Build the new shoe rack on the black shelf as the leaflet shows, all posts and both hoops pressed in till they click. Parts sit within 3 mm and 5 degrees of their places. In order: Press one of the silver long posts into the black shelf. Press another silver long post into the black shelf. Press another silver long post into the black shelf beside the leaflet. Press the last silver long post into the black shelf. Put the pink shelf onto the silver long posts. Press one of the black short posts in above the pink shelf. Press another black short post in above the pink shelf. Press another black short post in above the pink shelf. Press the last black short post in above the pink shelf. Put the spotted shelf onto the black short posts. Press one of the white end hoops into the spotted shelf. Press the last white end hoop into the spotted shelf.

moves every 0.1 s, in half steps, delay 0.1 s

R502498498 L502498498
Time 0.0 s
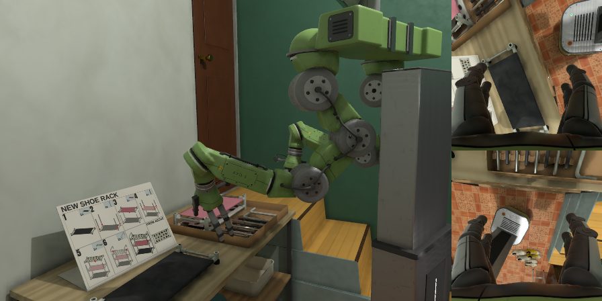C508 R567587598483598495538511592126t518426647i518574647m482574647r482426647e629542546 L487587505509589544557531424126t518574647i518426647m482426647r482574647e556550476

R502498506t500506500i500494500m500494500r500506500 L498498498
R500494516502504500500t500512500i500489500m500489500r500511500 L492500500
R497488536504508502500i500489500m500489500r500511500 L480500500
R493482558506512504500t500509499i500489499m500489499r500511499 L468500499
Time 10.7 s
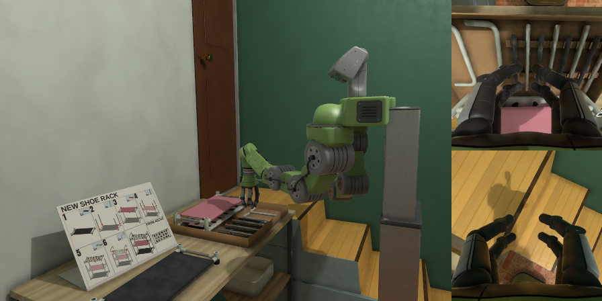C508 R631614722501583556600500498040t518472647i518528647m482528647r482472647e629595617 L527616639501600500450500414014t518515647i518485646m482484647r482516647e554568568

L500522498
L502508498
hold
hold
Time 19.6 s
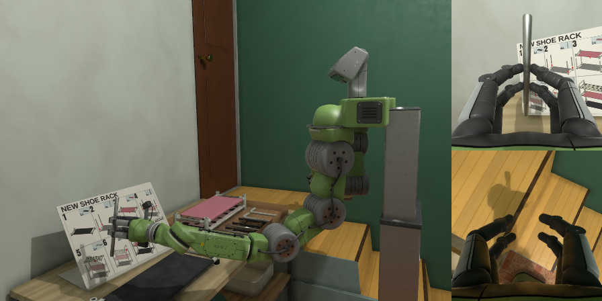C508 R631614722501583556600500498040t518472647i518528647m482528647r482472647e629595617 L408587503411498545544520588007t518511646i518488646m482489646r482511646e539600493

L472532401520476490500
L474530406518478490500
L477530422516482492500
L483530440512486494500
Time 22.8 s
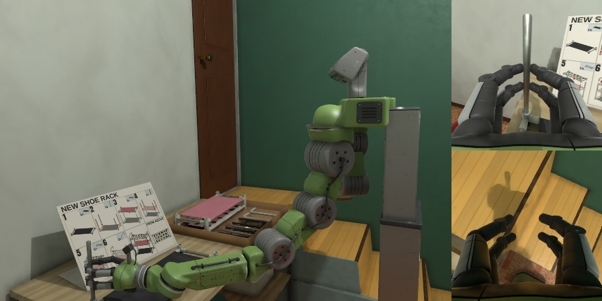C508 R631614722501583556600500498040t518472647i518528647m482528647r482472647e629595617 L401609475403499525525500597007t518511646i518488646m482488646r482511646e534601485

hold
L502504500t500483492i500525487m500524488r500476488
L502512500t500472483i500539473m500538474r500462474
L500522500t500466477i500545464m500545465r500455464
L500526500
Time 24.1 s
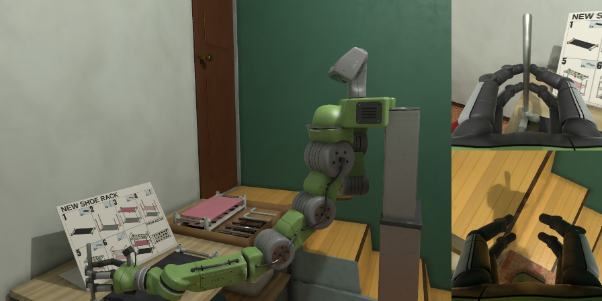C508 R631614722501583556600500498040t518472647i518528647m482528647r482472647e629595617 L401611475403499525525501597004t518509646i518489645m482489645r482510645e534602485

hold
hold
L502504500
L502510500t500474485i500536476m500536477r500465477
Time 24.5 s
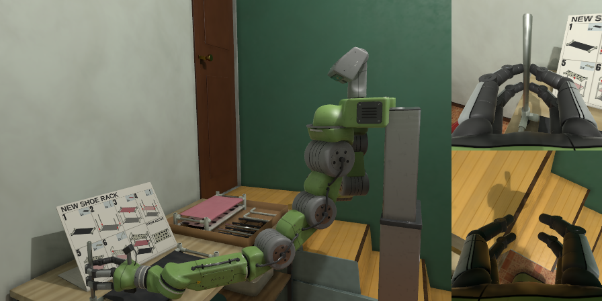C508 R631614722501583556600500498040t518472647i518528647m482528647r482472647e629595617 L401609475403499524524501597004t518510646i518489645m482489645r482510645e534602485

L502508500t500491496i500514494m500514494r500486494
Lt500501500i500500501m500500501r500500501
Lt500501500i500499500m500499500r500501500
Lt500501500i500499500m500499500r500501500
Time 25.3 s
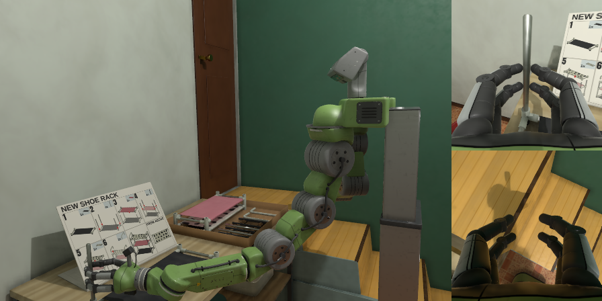C508 R631614722501583556600500498040t518472647i518528647m482528647r482472647e629595617 L401611475403499525525501597014t518515645i518485645m482485646r482514645e534602485

Li500497501
Lr500502501
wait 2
L508498498
L516498496
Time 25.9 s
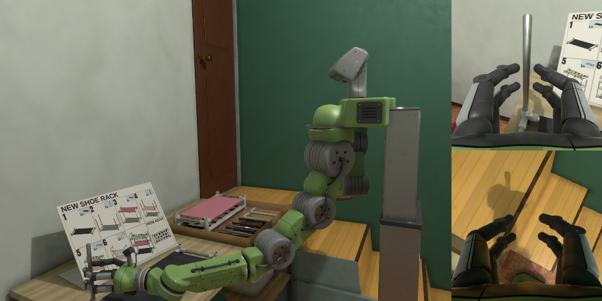C508 R631614722501583556600500498040t518472647i518528647m482528647r482472647e629595617 L401611475403499525525501597022t518519647i518481646m482481646r482519646e534602485

L530498495
L538494499498502502500t500497500i500502500m500502500r500497500
L540490517494508502500t500496499i500505499m500505499r500495499
L533484541492514504500t500485494i500521491m500521491r500478491
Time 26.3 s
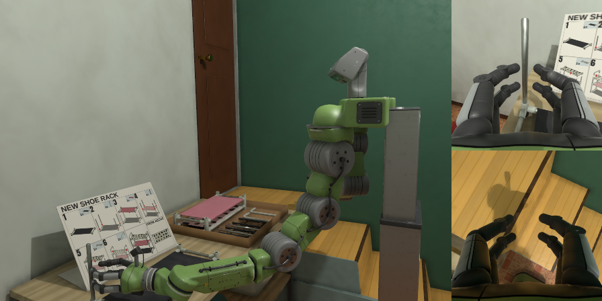C508 R631614722501583556600500498040t518472647i518528647m482528647r482472647e629595617 L407611474403499525525502597020t518517647i518481646m482481646r482518647e538604486

L521476568488520506500t500499500i500503500m500503500r500498500
L508472590484526506500t500491497i500513495m500513495r500487495
L502466600482528508500t500507503i500492504m500492504r500508504
L504468604484530508500i500494503m500494503
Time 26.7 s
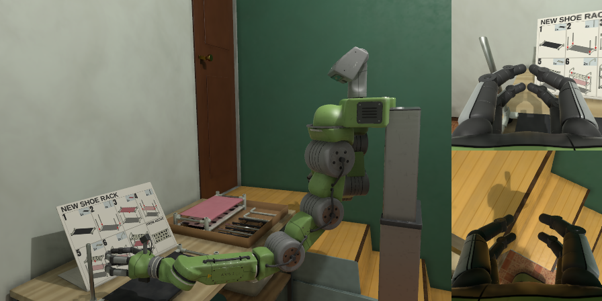C508 R631614722501583556600500498040t518472647i518528647m482528647r482472647e629595617 L411606490408499540539512591000t518509644i518493643m482493643r482507643e542605489

L508470604484530506500
L512472604482530506500t500502501
L516478606480530506500
L520480606480532508500
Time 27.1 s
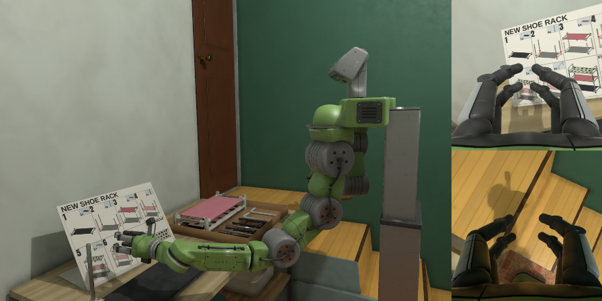C508 R631614722501583556600500498040t518472647i518528647m482528647r482472647e629595617 L413600513418501558556525579013t518515646i518486646m482486646r482514646e539604492

L524482604480532508500i500499500r500501500
L526484604480532506500
L532486603480532506500
L536488601480532506500
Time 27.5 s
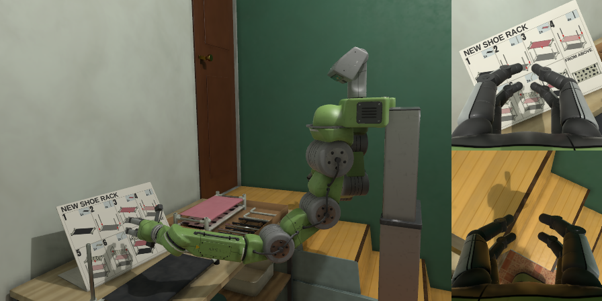C508 R631614722501583556600500498040t518472647i518528647m482528647r482472647e629595617 L418597536433507574570539560014t518515646i518485646m482485647r482515646e537602497

L540492599480532508500
L542494597480532508500
L546496595480532508500
L548496591478534508500
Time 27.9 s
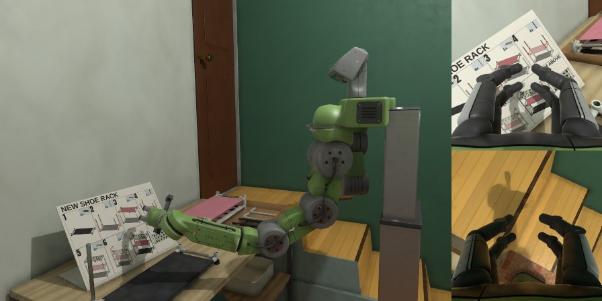C508 R631614722501583556600500498040t518472647i518528647m482528647r482472647e629595617 L427596557450516585579550536014t518515646i518485646m482485647r482515646e534600502

L550498587478532508500
L553500583478532508500
L557502579478532508500
L557502575478532508500
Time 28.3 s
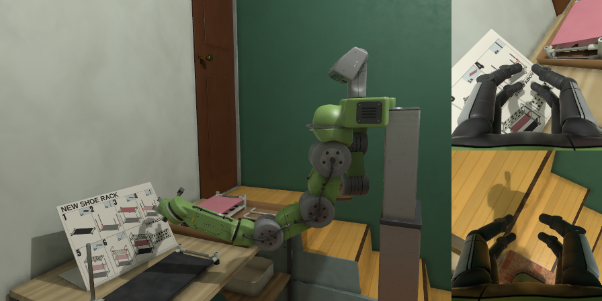C508 R631614722501583556600500498040t518472647i518528647m482528647r482472647e629595617 L438597576470528591581559509014t518515646i518485646m482485647r482515646e532598508

L559502571478532510500
L559504567478532510500
L561506561478530510500
L561506559478530510500
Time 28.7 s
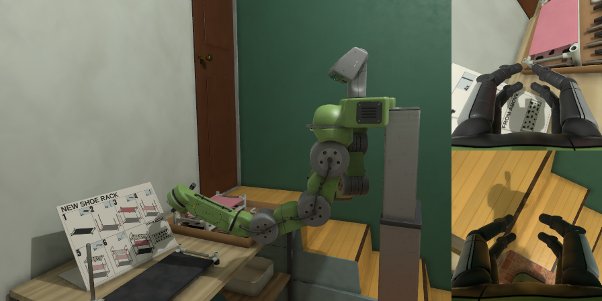C508 R631614722501583556600500498040t518472647i518528647m482528647r482472647e629595617 L451598591488541590575563481014t518515646i518485646m482485647r482515646e531595514

L561506555478532510500
L561506551478532510500
L561508547480530510500
L561506543480530512500
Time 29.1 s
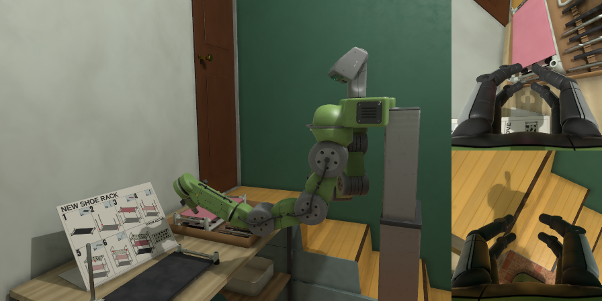C508 R631614722501583556600500498040t518472647i518528647m482528647r482472647e629595617 L465600603503555584563564456014t518515646i518485646m482485647r482515646e530591521

L561506539478530512500
L559506537478530512500
L557506533478530514500
L558506529478530514500
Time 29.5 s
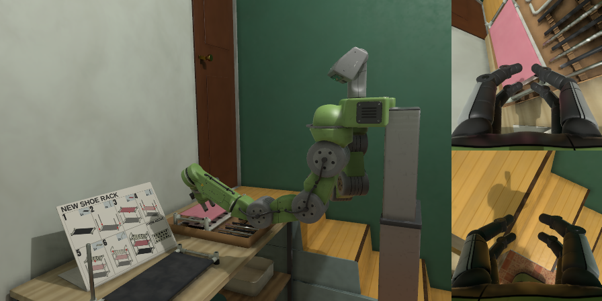C508 R631614722501583556600500498040t518472647i518528647m482528647r482472647e629595617 L478603611515568572546560434014t518515646i518485646m482485647r482515646e531588529

L558504527478530514500
L556502525478530514500
L554502521478528514500
L552502519480528514500
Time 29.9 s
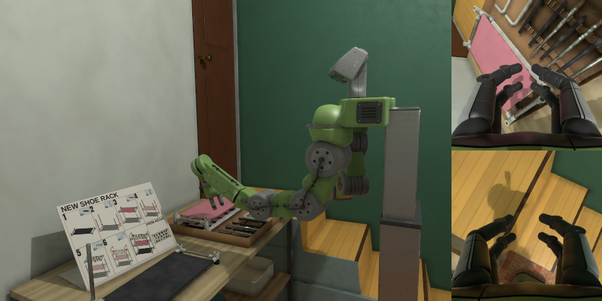C508 R631614722501583556600500498040t518472647i518528647m482528647r482472647e629595617 L490604617521580556524552418014t518515646i518485646m482485647r482515646e533583536

L550498517480528516500
L548498515480530516500
L548498513478530516500
L546494511480528516500
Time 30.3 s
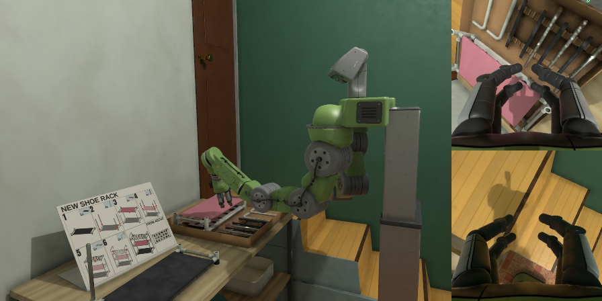C508 R631614722501583556600500498040t518472647i518528647m482528647r482472647e629595617 L500605620521590539500540408014t518515646i518485646m482485647r482515646e536579544

L544492511480528518500
L542494509480528518500
Re500502502 L540492507480528518500e527466530
L540490507480528518500
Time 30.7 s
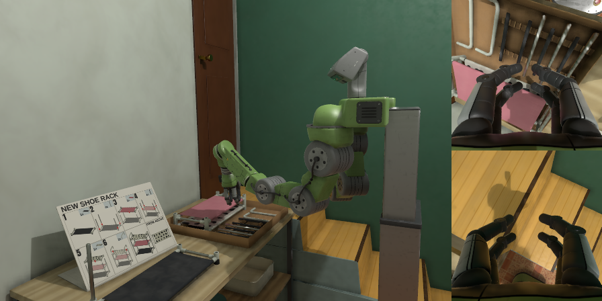C508 R631614722501583556600500498040t518472647i518528647m482528647r482472647e629595617 L509604622515597521477524406014t518515646i518485646m482485647r482515646e541574551

L538490505480526518500
L536496505482526518500
L530512503484522516500
L524532500486518512500
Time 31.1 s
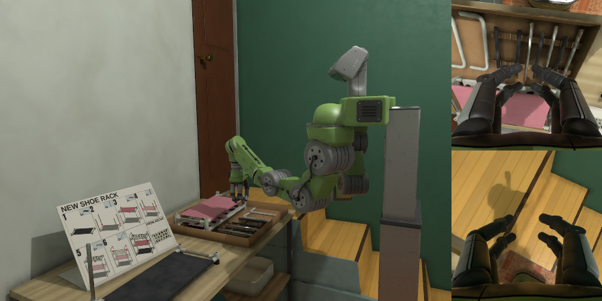C508 R631614722501583556600500498040t518472647i518528647m482528647r482472647e629595617 L516603623505600506457507410014t518515646i518485646m482485647r482515646e547569556

L516562498492512508500
L508580498496506504500
L504584496
L502572498
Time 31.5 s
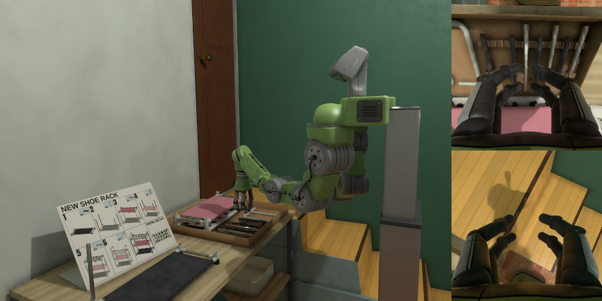C508 R631614722501583556600500498040t518472647i518528647m482528647r482472647e629595617 L519617623500600499450500413014t518515646i518485646m482485647r482515646e551576558

L502552498
L502528498
hold
L500502496
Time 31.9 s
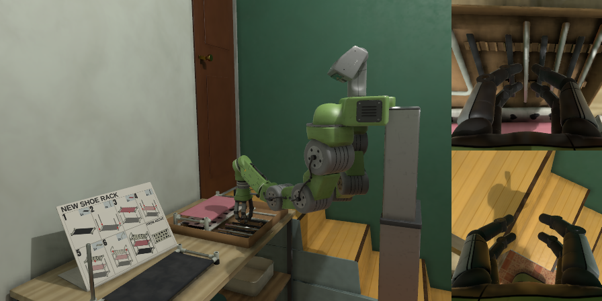C508 R631614722501583556600500498040t518472647i518528647m482528647r482472647e629595617 L519627623500600499450500413014t518515646i518485646m482485647r482515646e552583556

hold
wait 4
L500498496
hold
hold
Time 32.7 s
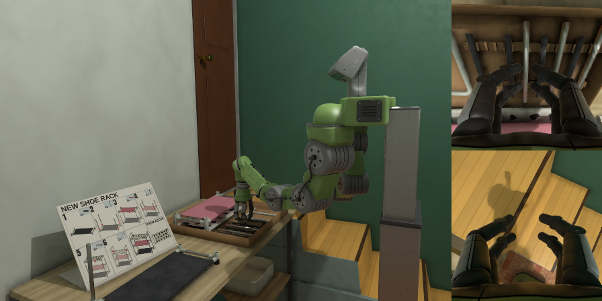C508 R631614722501583556600500498040t518472647i518528647m482528647r482472647e629595617 L519627623500600500450500413014t518515646i518485646m482485647r482515646e552583556

hold
L502506498
L502516500
L504526500
L502528500
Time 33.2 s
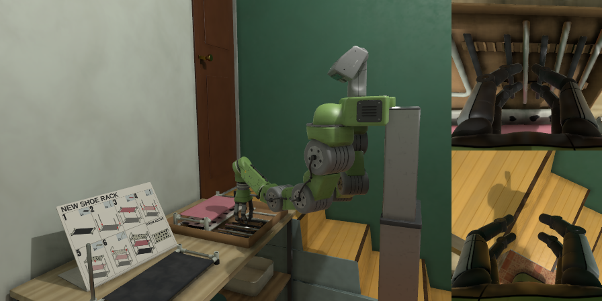C508 R631614722501583556600500498040t518472647i518528647m482528647r482472647e629595617 L519629623500600500450500413014t518515646i518485646m482485647r482515646e552584556

L502528498
L500524498
L502520498
L500512498
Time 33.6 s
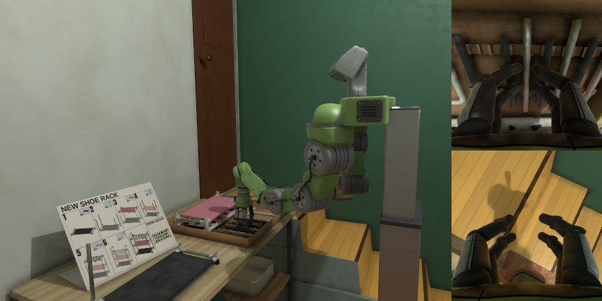C508 R631614722501583556600500498040t518472647i518528647m482528647r482472647e629595617 L519635623500600499450500413014t518515646i518485646m482485647r482515646e552587556

L500506498
hold
hold
Lm500499500
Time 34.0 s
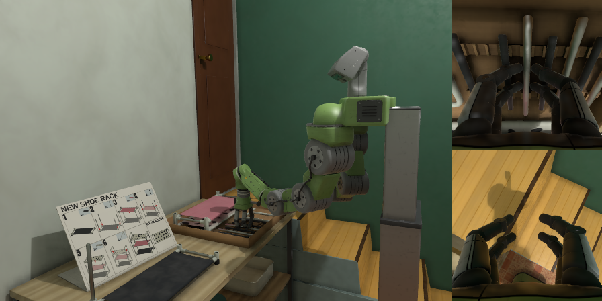C508 R631614722501583556600500498040t518472647i518528647m482528647r482472647e629595617 L519637624500600500450500413014t518515646i518485646m482485647r482515646e552587556

hold
Lr500501501
hold
L502502498t500496500i500503500m500503500r500497500
Lt500495500i500504500m500504500r500495500
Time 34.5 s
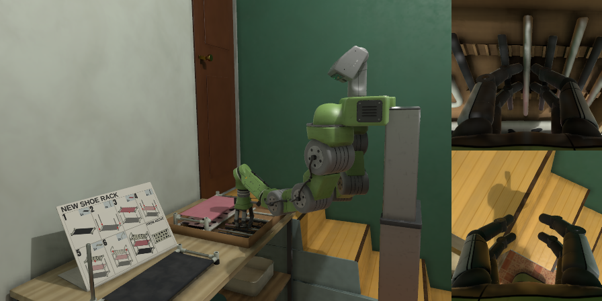C508 R631614722501583556600500498040t518472647i518528647m482528647r482472647e629595617 L519637624500600500450500413014t518515646i518485646m482485646r482515647e552588555

Li500504500m500504500
Lt500499500i500501500m500501500r500499500
Lt500496498i500506497m500506497r500494497
Lt500493496i500511495m500511495r500489495
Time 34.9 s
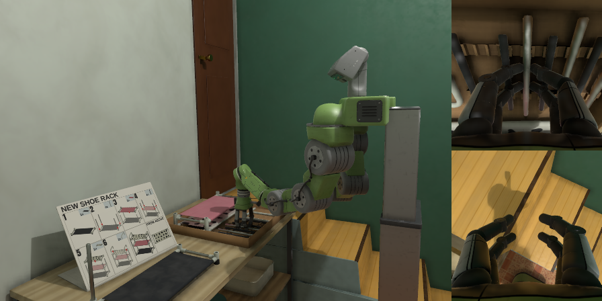C508 R631614722501583556600500498040t518472647i518528647m482528647r482472647e629595617 L519637624500600500450500413009t518512647i518487647m482487647r482512647e552588555

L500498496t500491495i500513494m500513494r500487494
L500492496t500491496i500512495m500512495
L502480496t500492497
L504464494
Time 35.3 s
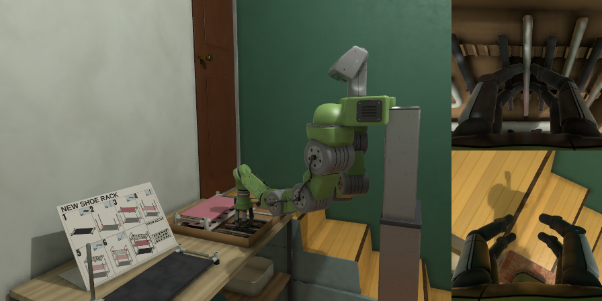C508 R631614722501583556600500498040t518472647i518528647m482528647r482472647e629595617 L519636623500600500450500413007t518511646i518488646m482488646r482511646e552588555

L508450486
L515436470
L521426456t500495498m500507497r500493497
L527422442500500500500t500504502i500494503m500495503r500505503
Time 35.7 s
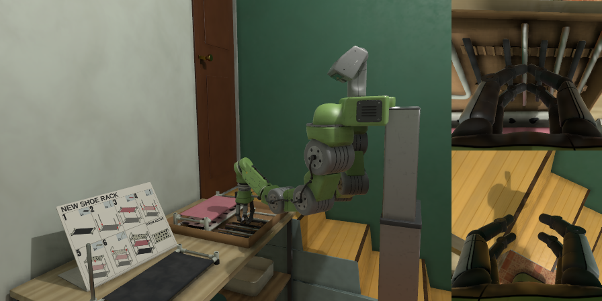C508 R631614722501583556600500498040t518472647i518528647m482528647r482472647e629595617 L520627621500600500450500413000t518507644i518494643m482494644r482506644e553585554

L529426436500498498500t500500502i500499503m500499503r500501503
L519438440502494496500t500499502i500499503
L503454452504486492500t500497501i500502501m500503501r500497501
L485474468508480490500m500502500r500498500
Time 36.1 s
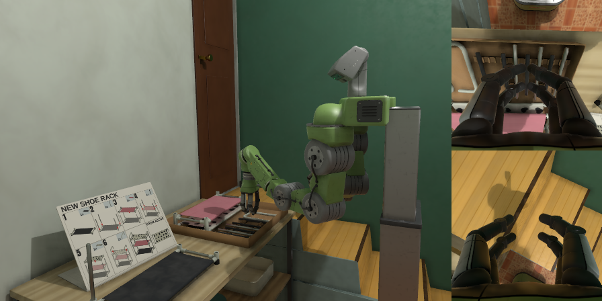C508 R632614722501583556600500498040t518472647i518528647m482528647r482472647e629595617 L525612609500600503452502412000t518508646i518492646m482492647r482508647e558578544

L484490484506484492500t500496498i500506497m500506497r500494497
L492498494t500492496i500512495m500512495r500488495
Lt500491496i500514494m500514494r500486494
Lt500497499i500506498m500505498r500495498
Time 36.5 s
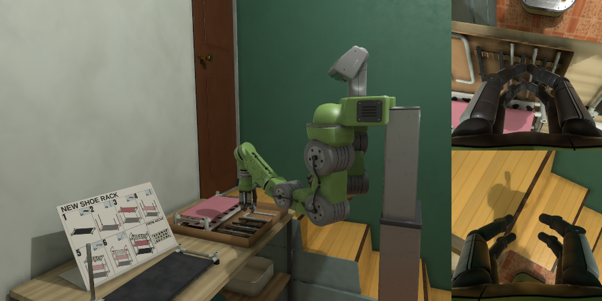C508 R631614722501583556600500498040t518472647i518528647m482528647r482472647e629595617 L523609605504600507461508408000t518505646i518493646m482494646r482506646e557576540

L502500498i500504498
L500504504t500502499i500500499m500500499r500501499
L496510512500502502500t500507500i500494500m500494500r500506500
L494520526498506502500t500509500i500491500m500491500r500509500e494502526
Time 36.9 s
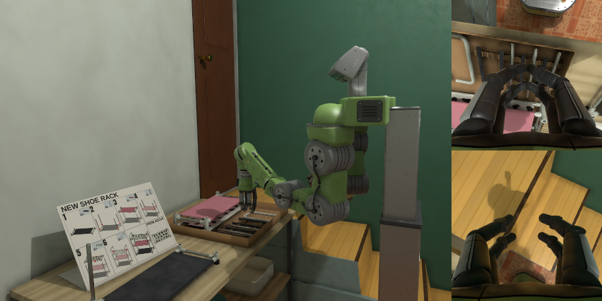C508 R631614722501583556600500498040t518472647i518528647m482528647r482472647e629595617 L523609606505600507461508408000t518506647i518493646m482493646r482506646e556576540

L491528540496508504500e491496534
Re500500502 L489534550496510504500t500504500e489496544
Re500498502 L489538552496510506500t500501500i500498500m500498500e489500546
L489540548496510506500
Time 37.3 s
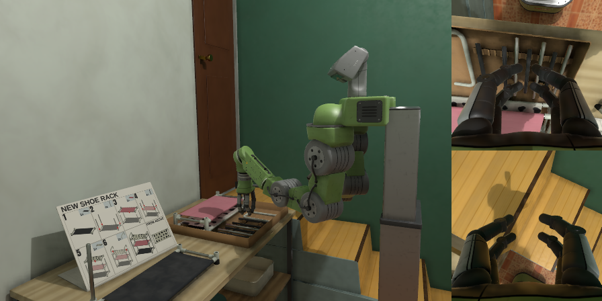C508 R631614722501583556600500498040t518472647i518528647m482528647r482472647e629595617 L521615614503600503456504410014t518515647i518485646m482485646r482514646e554576547

L491540540498508504500
L496536528500506504500
L498532514
L500522504502502502500
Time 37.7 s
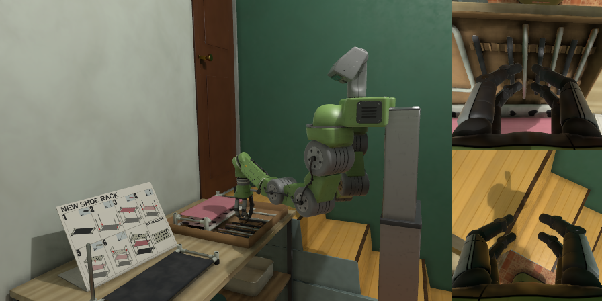C508 R631614722501583556600500498040t518472647i518528647m482528647r482472647e629595617 L519623623501600500451500413015t518515647i518485646m482485646r482515646e553577555

L500512498
L500504498
hold
hold
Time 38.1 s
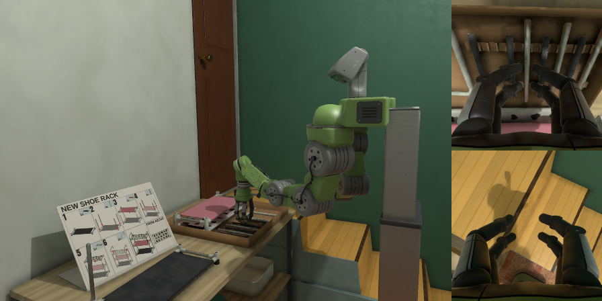C508 R631614722501583556600500498040t518472647i518528647m482528647r482472647e629595617 L519627624500600500450500413015t518515647i518485646m482485646r482515646e553579555

L502508498
L502518496
L502526496
L500528496
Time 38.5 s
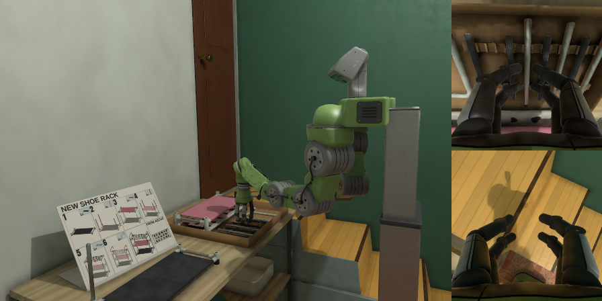C508 R631614722501583556600500498040t518472647i518528647m482528647r482472647e629595617 L519630624500600500450500413015t518515647i518485646m482485646r482515646e553580555

L500530496500500500500
L500526496
L502520498
L502514498
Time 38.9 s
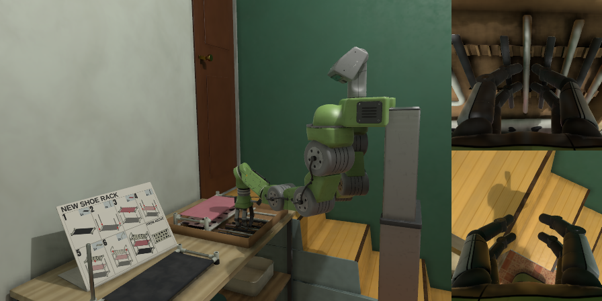C508 R631614722501583556600500498040t518472647i518528647m482528647r482472647e629595617 L519636623500600500450500413015t518515647i518485646m482485646r482515646e553582555

hold
Li500500501
hold
Lm500499501
